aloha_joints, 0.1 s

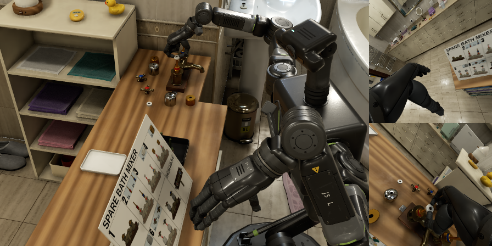R joints 94 111 -75 98 94 -64 -1, 345 -622 943, 0 0 -100, 98 -19 0, 8, tips 17 31 107, 18 62 109, 6 45 63, -10 43 56, -22 41 51. L joints 129 66 -60 93 89 -115 27, 406 393 1215, 0 0 -100, -100 0 0, 96, tips 15 12 123, 21 -106 124, 4 -106 125, -13 -107 122, -28 -104 102. Torso joints 196. Base. Camera 579 870 1838, -14 -76 -64, -99 16 2
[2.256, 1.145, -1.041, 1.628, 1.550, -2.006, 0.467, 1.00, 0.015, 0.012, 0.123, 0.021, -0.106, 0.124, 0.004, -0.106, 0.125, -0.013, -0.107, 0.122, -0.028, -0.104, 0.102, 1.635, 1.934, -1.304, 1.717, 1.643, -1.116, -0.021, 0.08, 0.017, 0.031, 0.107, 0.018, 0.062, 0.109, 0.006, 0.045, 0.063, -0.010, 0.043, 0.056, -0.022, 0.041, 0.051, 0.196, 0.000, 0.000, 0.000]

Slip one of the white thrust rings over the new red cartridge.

[2.256, 1.145, -1.041, 1.628, 1.550, -2.006, 0.467, 1.00, 0.015, 0.012, 0.123, 0.021, -0.106, 0.124, 0.004, -0.106, 0.125, -0.013, -0.107, 0.122, -0.028, -0.104, 0.102, 1.632, 1.937, -1.318, 1.718, 1.643, -1.098, -0.024, 0.00, 0.017, 0.040, 0.102, 0.020, 0.050, 0.102, 0.006, 0.045, 0.063, -0.010, 0.043, 0.056, -0.021, 0.041, 0.051, 0.196, 0.000, 0.000, 0.000]
